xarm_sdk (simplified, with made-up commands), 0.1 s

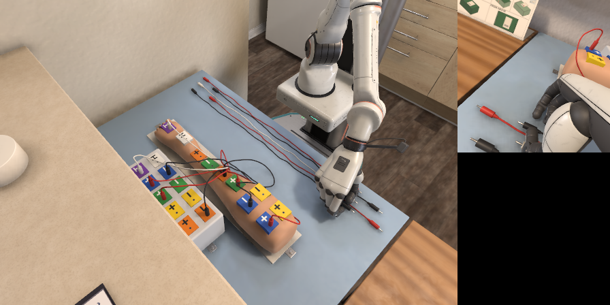R 470 435 5, -4 27 -96, 100 1 -4, 8, tips 24 46 155, 25 88 157, 9 62 105, -14 57 94, -30 55 85. Base. Camera 1013 553 860, -39 -48 -79, -74 67 -3
arm.set_servo_cartesian([470.4, 435.1, 5.2, -177.9, -15.8, 90.3])
arm.set_gripper_position(49)
arm.move_thumb(23.8, 45.7, 154.9)
arm.move_index(24.8, 88.2, 157.0)
arm.move_middle(8.9, 61.6, 105.3)
arm.move_ring(-14.0, 57.3, 94.0)
arm.move_little(-30.0, 55.4, 84.9)
base.move(0.0, 0.0, 0.0)

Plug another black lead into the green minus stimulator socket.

arm.set_servo_cartesian([484.0, 435.1, 1.2, -178.0, -15.9, 90.1])
arm.set_gripper_position(48)
arm.move_thumb(23.7, 45.8, 154.9)
arm.move_index(25.2, 88.1, 157.1)
arm.move_middle(8.8, 61.7, 105.0)
arm.move_ring(-14.1, 56.7, 93.4)
arm.move_little(-30.4, 55.4, 85.1)
base.move(-0.1, 0.0, 0.0)
